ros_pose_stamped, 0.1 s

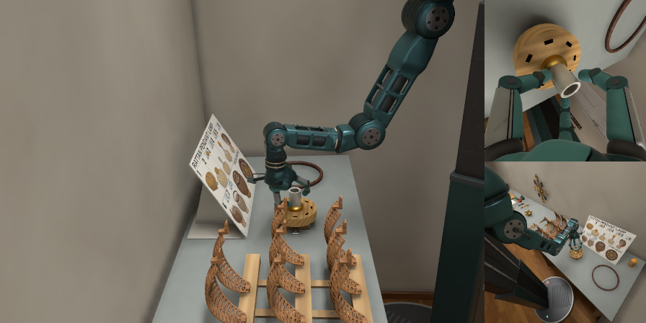R 356 232 111, -1 -58 -81, -3 -81 58, 51, tips 0 -34 152, 29 17 152, -29 17 153. Base. Camera -406 1245 855, 62 -65 -44, -74 -67 -7
pose: {position: {x: 0.3564, y: 0.2316, z: 0.1105}, orientation: {x: 0.952, y: -0.013, z: -0.001, w: 0.306}}
gripper: {position: 0.0506}
thumb: {thumb_x: 0.0000, thumb_y: -0.0342, thumb_z: 0.1520}
index: {index_x: 0.0288, index_y: 0.0166, index_z: 0.1521}
middle: {middle_x: -0.0289, middle_y: 0.0167, middle_z: 0.1529}
base: {forward: 0.0000, left: 0.0000, turn_left: 0.000}

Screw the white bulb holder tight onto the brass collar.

pose: {position: {x: 0.3542, y: 0.2309, z: 0.1105}, orientation: {x: 0.926, y: 0.217, z: 0.075, w: 0.301}}
thumb: {thumb_x: 0.0000, thumb_y: -0.0338, thumb_z: 0.1520}
index: {index_x: 0.0289, index_y: 0.0169, index_z: 0.1520}
middle: {middle_x: -0.0288, middle_y: 0.0173, middle_z: 0.1528}
